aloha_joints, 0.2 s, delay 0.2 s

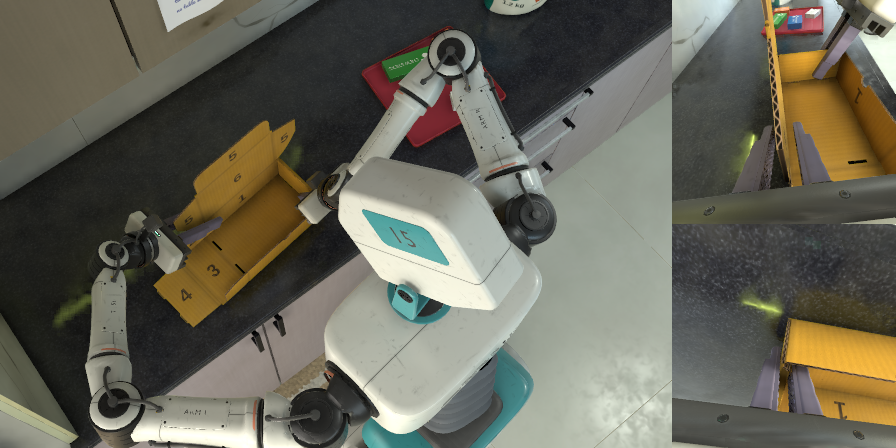R joints 106 26 -118 126 -121 74 -74, 443 -98 29, 50 -4 -87, -1 100 -5, 10. L joints 87 46 -102 81 -33 53 -81, 530 90 72, 1 -82 -57, -100 -1 0, 26. Torso joints 317. Base. Camera -130 371 1619, 28 -27 -92, -70 -71 0
[1.511, 0.807, -1.773, 1.411, -0.578, 0.925, -1.420, 0.20, 1.844, 0.458, -2.054, 2.206, -2.113, 1.289, -1.287, 0.08, 0.317, 0.000, 0.000, 0.000]

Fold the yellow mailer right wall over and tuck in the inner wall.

[1.540, 0.857, -1.736, 1.407, -0.613, 1.016, -1.538, 0.20, 1.841, 0.419, -2.062, 2.195, -2.110, 1.328, -1.268, 0.05, 0.317, 0.000, 0.000, 0.000]
